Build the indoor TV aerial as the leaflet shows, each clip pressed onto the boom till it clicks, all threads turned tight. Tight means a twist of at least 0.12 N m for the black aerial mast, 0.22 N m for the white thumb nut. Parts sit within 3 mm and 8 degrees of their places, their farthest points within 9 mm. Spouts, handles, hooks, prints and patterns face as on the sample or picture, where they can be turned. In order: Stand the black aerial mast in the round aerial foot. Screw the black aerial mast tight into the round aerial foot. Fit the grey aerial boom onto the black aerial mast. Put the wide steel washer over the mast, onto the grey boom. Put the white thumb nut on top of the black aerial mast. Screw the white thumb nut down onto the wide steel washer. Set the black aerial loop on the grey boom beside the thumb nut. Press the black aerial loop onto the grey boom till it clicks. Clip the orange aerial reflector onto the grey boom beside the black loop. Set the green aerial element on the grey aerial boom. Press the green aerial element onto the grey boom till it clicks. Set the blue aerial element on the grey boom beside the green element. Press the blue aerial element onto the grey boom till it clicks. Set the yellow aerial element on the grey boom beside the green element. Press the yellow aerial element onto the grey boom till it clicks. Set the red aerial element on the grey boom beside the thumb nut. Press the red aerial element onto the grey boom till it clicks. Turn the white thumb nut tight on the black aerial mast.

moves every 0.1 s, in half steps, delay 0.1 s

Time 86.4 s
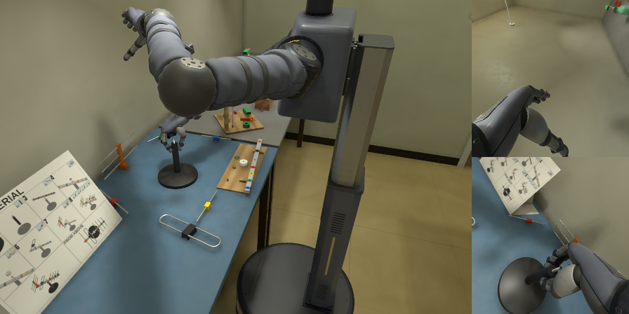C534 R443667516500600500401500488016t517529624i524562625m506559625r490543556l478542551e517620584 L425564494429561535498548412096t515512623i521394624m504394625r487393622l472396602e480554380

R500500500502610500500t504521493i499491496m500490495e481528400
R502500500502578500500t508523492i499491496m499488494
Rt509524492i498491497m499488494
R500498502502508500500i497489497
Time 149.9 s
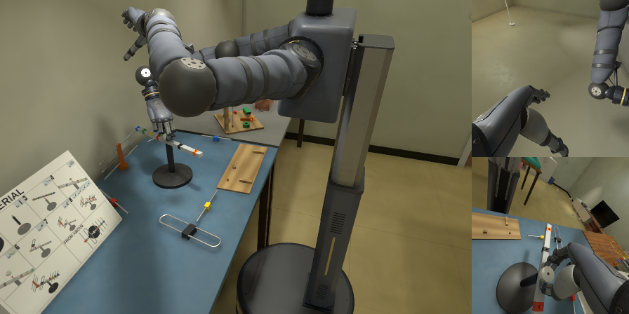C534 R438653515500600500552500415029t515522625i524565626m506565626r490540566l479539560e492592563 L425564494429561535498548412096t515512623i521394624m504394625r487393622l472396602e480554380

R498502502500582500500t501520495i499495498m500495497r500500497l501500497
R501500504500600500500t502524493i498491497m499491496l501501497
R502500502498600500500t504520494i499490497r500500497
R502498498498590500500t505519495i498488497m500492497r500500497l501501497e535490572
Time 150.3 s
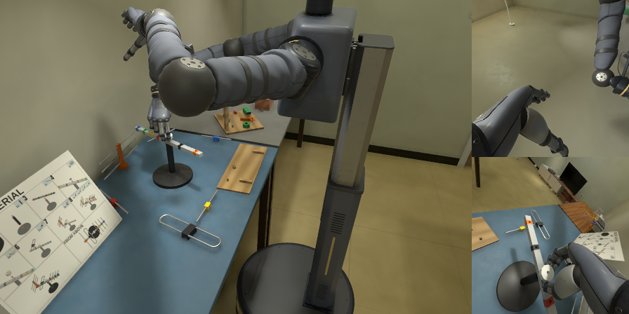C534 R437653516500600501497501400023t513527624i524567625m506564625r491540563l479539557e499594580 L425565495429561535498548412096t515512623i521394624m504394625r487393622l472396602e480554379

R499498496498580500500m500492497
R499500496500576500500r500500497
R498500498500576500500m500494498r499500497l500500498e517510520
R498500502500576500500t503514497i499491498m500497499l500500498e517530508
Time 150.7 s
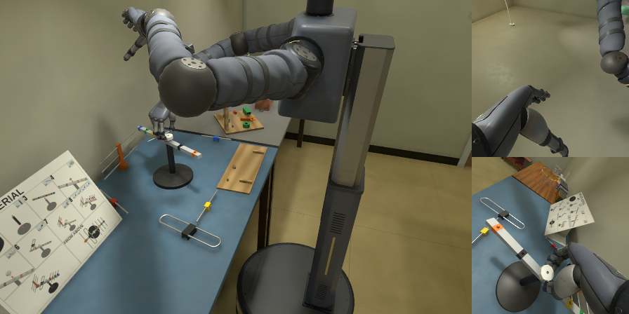C534 R437653516500600501441501419023t514527624i524566625m506562624r491540560l479540554e504591592 L425564494429561535498548412096t515512623i521394624m504394625r487393622l472396602e480554380

R498500502500580500500t504516496m500496499r500501498l500500498
R496500503500586502500t504518495i498489497m500495498l500501498
R496500501500592502500t504520494i497487496m500493497r500501499
R498500500502596500500r499501499
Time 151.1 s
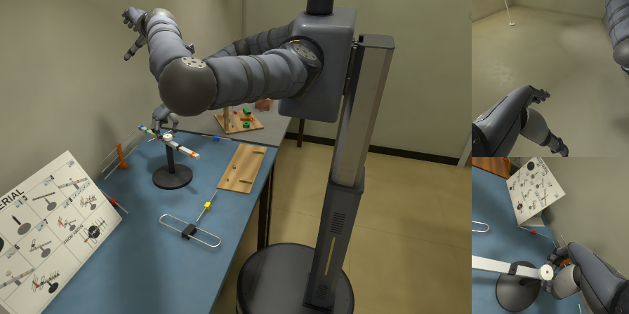C534 R437653516500600500406500467023t515527624i524567626m506562625r491541557l479541552e506597591 L425564494429561535498548412096t515512623i521394624m504394625r487393622l472396602e480554379

R498500502502602500500m500494498r499501499l500501499e478532435
R498500502502604500500
R498500502502604500500t502513497i499492498m500496499e473522413
R500500502502604500500t500503500i500498500m500499500
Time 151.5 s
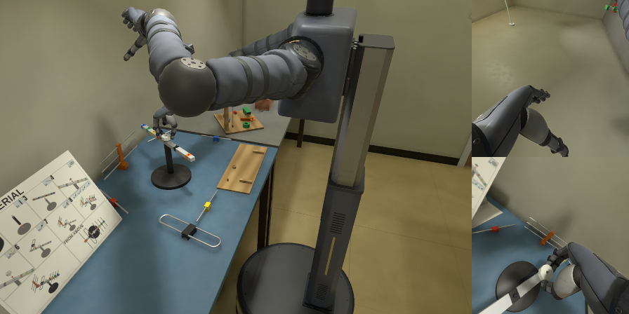C534 R437653516501600499408501539023t515527624i524567626m506562625r490542556l478542551e503605579 L425564494429561535498548412096t515512623i521394624m504394625r487393622l472396602e480554379

R502500502502590500500t500499500i500501500m500501500r500499501l500499501e478502418
R502500502502552500500t500498500i500503500m500503500
Rt500497500i500504500m500504500e490486487
R502500502500502500500t501495500i500505500m500507500r500500501
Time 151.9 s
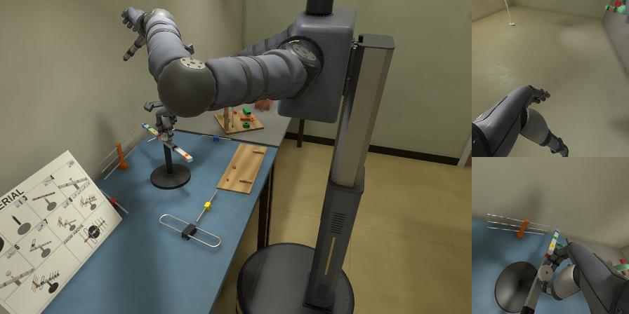C534 R437653516500600500440500580027t514524625i524569626m506564625r490541557l478541552e498606563 L425564494429561535498548412096t515512623i521394624m504394625r487393622l472396602e480554380

R500500502500486500500t501492500i500507500m500511500r500500502l500500503
R500500500500444500500t500494500r500501505l501499503
R498500498498406500500r500500504
R500500500498390498500t500499500l501498503
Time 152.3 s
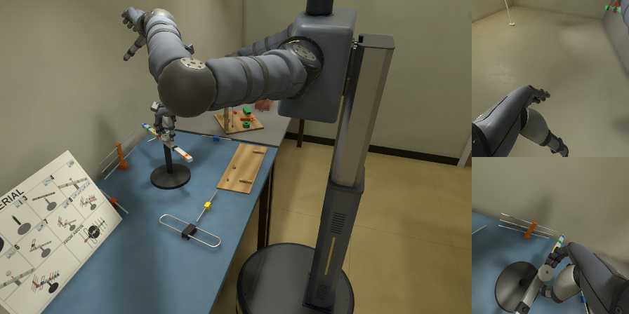C534 R437653516500600500421500561043t515517625i524576626m506575625r490541561l478540554e499605568 L425564494429561536498548412096t515512623i521394624m504394625r487393622l472396602e480554380

R502500500500388498500r500500502l501499503
R502498500500388500500r500500502l501499503
R502500498498390500500m500501501r500500502l500500502e522462567
R500498498498402500500r500500502l500500502
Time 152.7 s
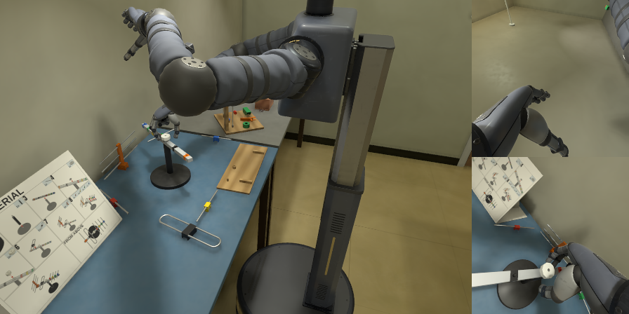C534 R437653516501600501401501483044t515517625i524576626m506576625r490541563l479539558e504600586 L425564494429561535498548412096t515512623i521394624m504394625r487393622l472396602e480554379

R500498498498414500500m500501500r500500502
R500498500498420500500
R500498500498424500500
R498498500498428500500
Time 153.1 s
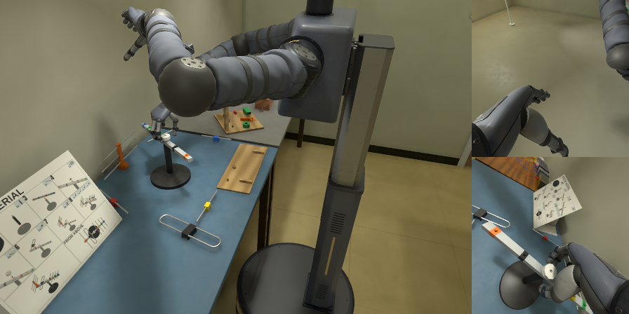C534 R437653516500600501431501428045t515517625i524576626m506577625r490541566l479539559e505593593 L425564494429561535498548412096t515512623i521394624m504394625r487393622l472396602e480554379

R500500498498426498500
R502500498498420498500
R502500498498414500500
R502498500498406500500
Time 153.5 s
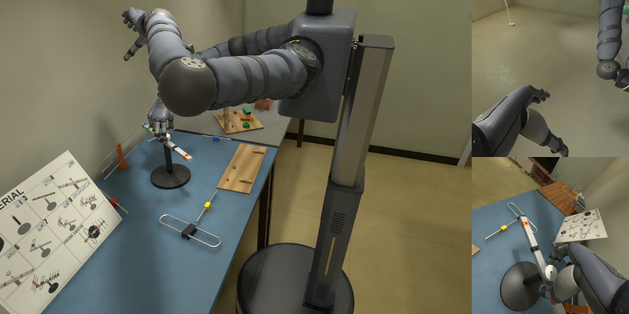C534 R437653516501600500480501402045t515517625i524576626m506577625r490541566l479539559e502594588 L425564494429561535498548412096t515512623i521394624m504394625r487393622l472396602e480554379

R502500500500398500500
R502498498500422500500
R502498498500464500500
hold
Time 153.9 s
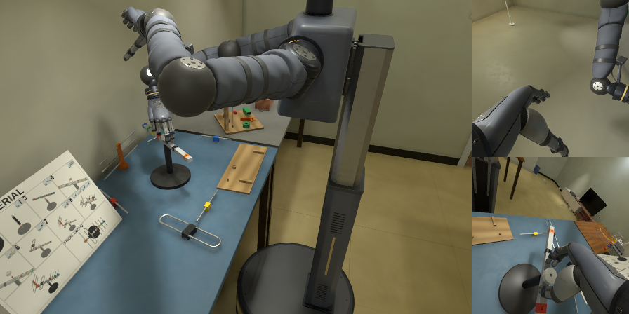C534 R438653515501600500539499408045t515517625i524576626m506577625r490541566l479539559e495594570 L425565494429561535498548412096t515512623i521394624m504394625r487393622l472396602e480554380

hold
hold
hold
R491500495
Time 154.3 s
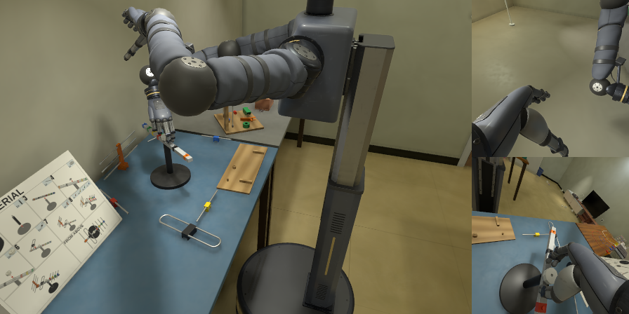C534 R438653516500600500540500408045t515517625i524576626m506577625r490541566l479539559e494594569 L425564495429561535498548412096t515512623i521394624m504394625r487393622l472396602e480554380

R487500492500500502500t500505500i499495500m500496500
R491498493500496502500t500506500i499494500m500495500
R498498500500494502500i500494500m500495500
Rt500505500i500494500m500495500
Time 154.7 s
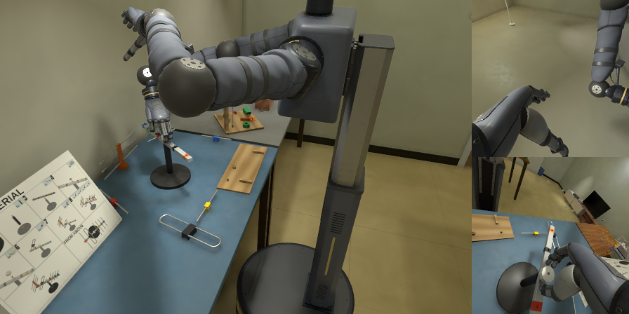C534 R436653514500600500542500409036t515521625i523572626m506573625r490541566l479539559e493593566 L425564494429561535498548412096t515512623i521394624m504394625r487393622l472396602e480554380

R500500502500498500500t500505500i500494500m500495500
Rt500505500i500493500m500495500
Rt500499500i500496500m500495500
Ri500499499m500495500
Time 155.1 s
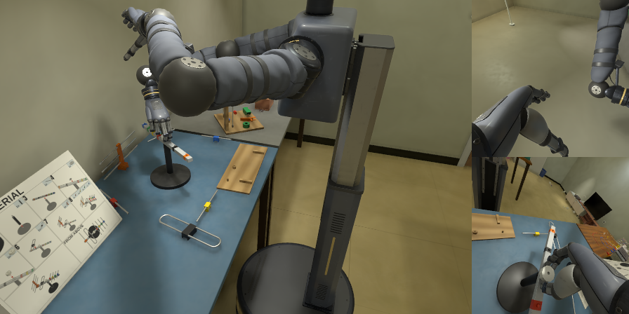C534 R436653515499600500543500410028t515524625i524566626m506567625r490541566l479539559e493593565 L425564494429561535498548412096t515512623i521394624m504394625r487393622l472396602e480554380

R500500500500508500500m500495500
R500502500500542500500t500504499i500496499m500500499e516506556
R498502502500580500500t501512498i499493499m500498499r500500499l500501499
R499500504500596500500t502520495i499489498m499495497r500500497l501500498
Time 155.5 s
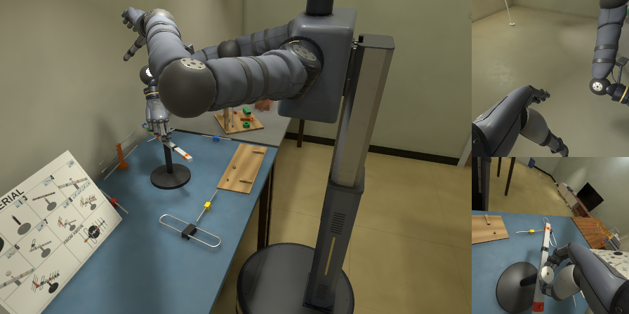C534 R436653514500600501523501403028t514522625i524565625m506565625r490541566l479539559e494593570 L425565494429561536498548412096t515512623i521394624m504394625r487393622l472396602e480554379

R500500502498596500500t503523494i498488497m499491497l501500497e537494583
R500500500498586502500i498487496m499490496r500500497l501501497
R498500498500578502500r500500497l501500497
R498500498500574500500l500500498e512488528
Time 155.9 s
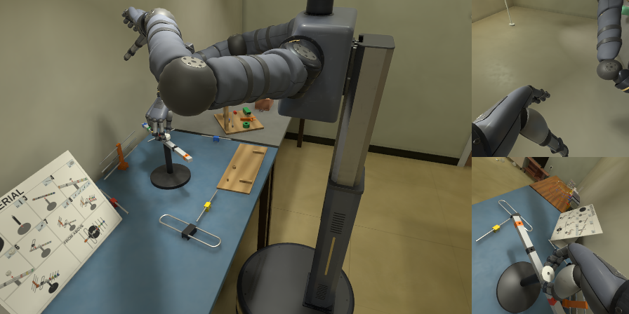C534 R436653515500600501458501409025t514525624i525565626m506565625r490541562l479540556e502592587 L425564494429561535498548412096t515512623i521394624m504394625r487393622l472396602e480554380

R500500500500572500500t504519495i498489497m500493497r500500497l500500498
R500500502500570500500t503517496i498490498m500494498l500500498
R498500502500572500500t504519495i498489497m500493497r500501497l500501498
R498500500500582500500t503516496i498490497m500493498l500501498
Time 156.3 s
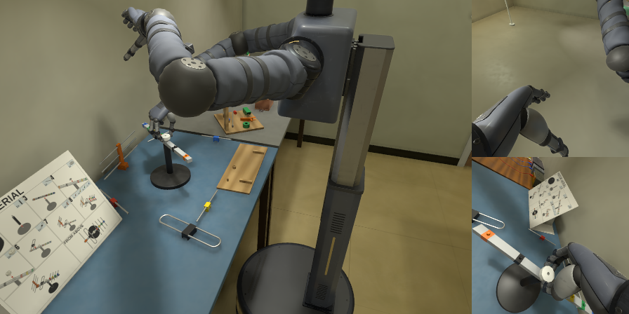C534 R436653515500600501419501442025t514524624i525565626m506565625r490541559l479539553e503591592 L425564494429561535498548412096t515512623i521394624m504394625r487393622l472396602e480554380

R498500500500594500500t503518496i498489497r500501498
R498500500500600502500t503520495i497489496m500492497l500501499
R498500500500602502500t504522494i497488496r499501498l500501499
R498500500502604500500e474524419
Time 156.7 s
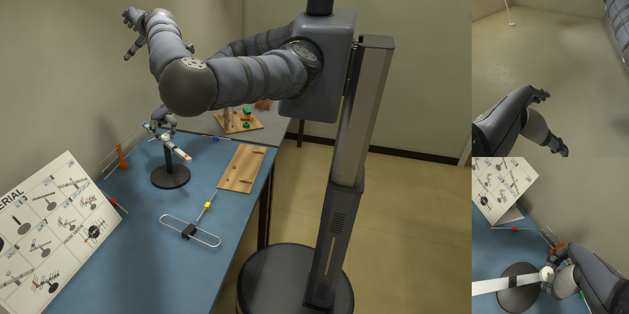C534 R435653515500600500400500507025t514524625i524564626m506564625r490542557l478541552e502597585 L425564494429561535498548412096t515512623i521394624m504394625r487393622l472396602e480554380

R498500502502604500500t503518495i499491497m500494497r500501499
R500500502502604500500t501507499i500496499m500498499r500500501e476512405
R502500502502600498500t500499500i500501500m500501500r501499501
R502500502502566500500t500498500i500502500m500502500e487500437
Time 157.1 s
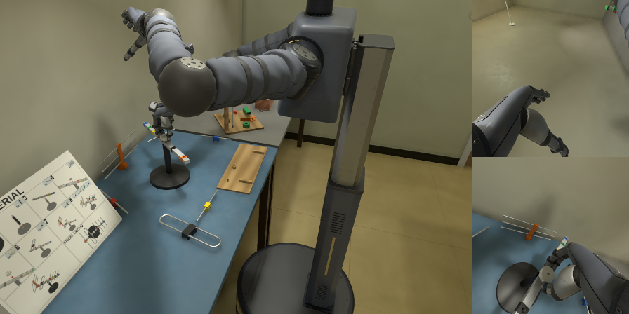C534 R435653515500600499433500574026t514523625i525565626m506565625r490542556l478541551e497602568 L425564494429561535498548412096t515512623i521394624m504394625r487393622l472396602e480554380

R502500500500526500500t500497500i499503500m500503500
Rt500496500i500504500m500504500
R502500502500494500500t501492500i499511500m500510501r500499502l500498504
R502500500500458500500t501496500r499499506l500499503
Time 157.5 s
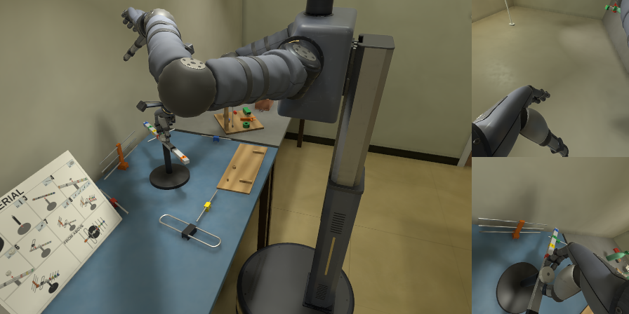C534 R435653515500600499449500586034t513520625i524569626m506569625r491541557l478541551e496602560 L425564494429561535498548412096t515512623i521394624m504394625r487393622l472396602e480554379

R500500498500416500500i500506500m500506500l501498506
R498500500500394500500t501501500e519478598
R500500502500388500500r500500502l501499504
R502500502500386498500r500500502e526468591
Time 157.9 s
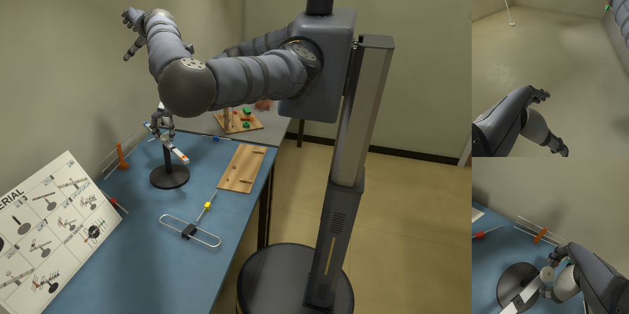C534 R435653515500600500409500541045t515516625i524577626m506576625r490540563l479539557e498600573 L425564494429561536498548412096t515512623i521394624m504394625r487393622l472396602e480554379

R502498498498388500500r500500502l500500502
R500498498498398500500r500500502
R500500498498410500500e510464537
R500498498498418500500r500500501
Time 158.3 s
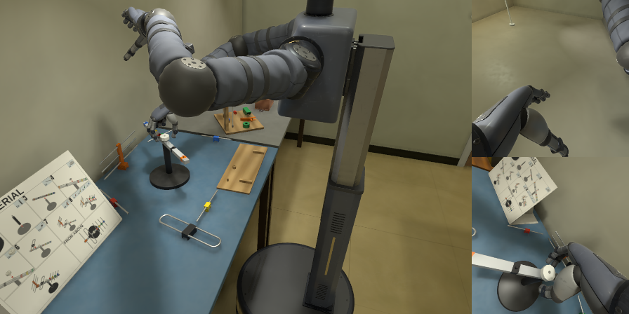C534 R436654515501600501407501464045t515517625i524576626m506576625r490540565l479539559e503594589 L425564494429561535498548412096t515512623i521394624m504394625r487393622l472396602e480554380

R500498500498424498500
R498498502498430498500
R498498500498432500500
R500500500500428500500
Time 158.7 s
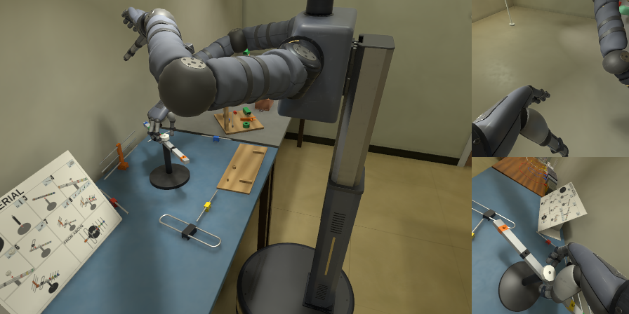C534 R436653515501600500439501421045t515517625i524576626m506576625r490540566l479539559e502588591 L425564494429561535498548412096t515512623i521394624m504394625r487393622l472396602e480554379

R502500498500424500500
R500498498498420500500
R502500498498410500500
R502500500498404500500
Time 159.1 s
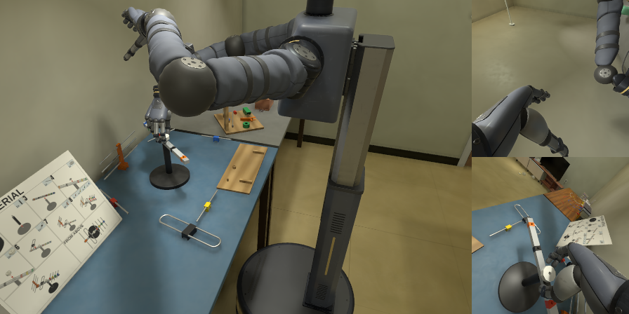C534 R436653515501600501491501400045t515517625i524576626m506576625r490540566l479539559e500593584 L425564494429561535498548412096t515512623i521394624m504394625r487393622l472396602e480554379

R504498497498434500500
R502498498500474500500
R500500502502494502500
R501500504
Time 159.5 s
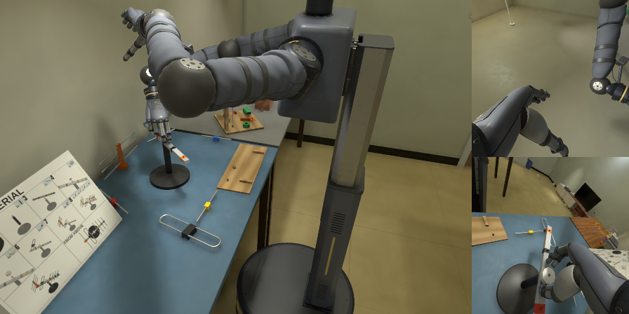C534 R436653514501600500530499405045t515517625i524576626m506576625r490540566l479539559e494593570 L425564494429561535498548412096t515512623i521394624m504394625r487393622l472396602e480554380

Rt500504500i500495500m500497500
R496500501500498500500t500506500i500494500m500495500
R494500499500494502500i500493500
Rt500505500i500493500m500495500
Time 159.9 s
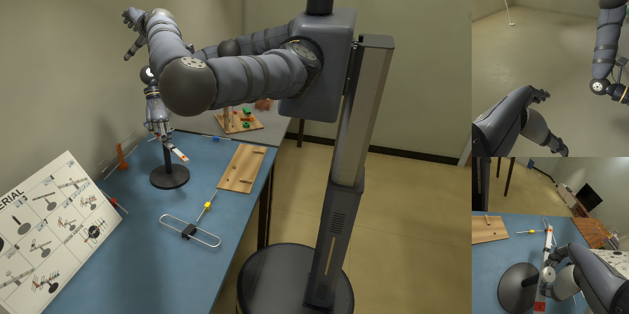C534 R435653515500600500532500405037t515521625i524572626m506573625r490540566l479539559e494593570 L425564494429561535498548412096t515512623i521394624m504394625r487393622l472396602e480554380

Rt500505500i500493500m500495500
Rt500505500i500493500m500495500
R500500502t500501500i500498500m500495500
Ri499498499m500495500
